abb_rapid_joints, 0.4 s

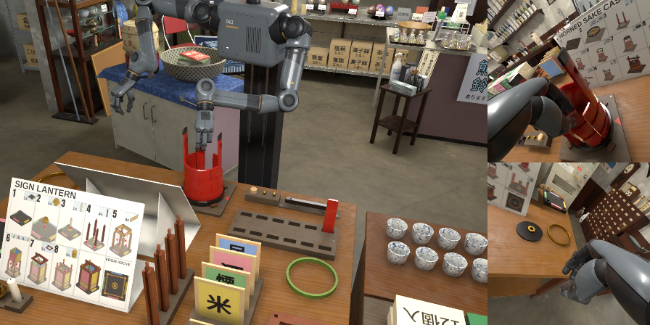R joints 36 98 -74 126 23 -46 97, 496 -372 208, 0 0 -100, 94 -34 0, 17, tips 17 30 123, 25 64 125, 6 63 125, -13 40 67. L joints 24 12 -47 94 -18 -96 89, 568 56 187, 14 -1 -99, -79 -61 -10, 2, tips 17 -38 123, 24 -57 124, 6 -55 125, -13 -42 57. Torso joints 803. Base. Camera 1704 811 938, -77 -38 -51, -46 88 4
T_ROB_R: MoveAbsJ [35.7,97.9,-74.3,126.2,23.4,-46.1,97.1], vmax, fine, tool0;
T_ROB_R: g_MoveTo 16.6;
T_ROB_R: Set_thumb [16.6,30.2,123.3];
T_ROB_R: Set_index [25.0,63.5,124.9];
T_ROB_R: Set_middle [5.6,62.9,124.7];
T_ROB_R: Set_ring [-13.1,40.0,66.7];
T_ROB_L: MoveAbsJ [24.0,11.6,-47.4,94.3,-17.7,-95.5,88.7], vmax, fine, tool0;
T_ROB_L: g_MoveTo 1.6;
T_ROB_L: Set_thumb [16.7,-37.7,122.8];
T_ROB_L: Set_index [24.4,-56.5,124.3];
T_ROB_L: Set_middle [5.6,-55.0,124.7];
T_ROB_L: Set_ring [-13.5,-41.9,56.5];
Set_torso [803.1];
Set_base [0.0,0.0,0.0];

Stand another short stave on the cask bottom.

T_ROB_R: Set_thumb [16.6,30.2,123.1];
T_ROB_R: Set_index [25.4,64.2,125.3];
T_ROB_R: Set_middle [5.6,63.0,124.7];
T_ROB_R: Set_ring [-13.2,40.0,66.8];
T_ROB_L: MoveAbsJ [24.2,12.4,-48.6,93.2,-16.8,-94.4,90.3], vmax, fine, tool0;
T_ROB_L: g_MoveTo 0.3;
T_ROB_L: Set_thumb [21.0,-65.6,109.2];
T_ROB_L: Set_index [23.4,-42.6,118.4];
T_ROB_L: Set_middle [5.6,-39.4,115.8];
T_ROB_L: Set_ring [-13.3,-41.9,56.4];
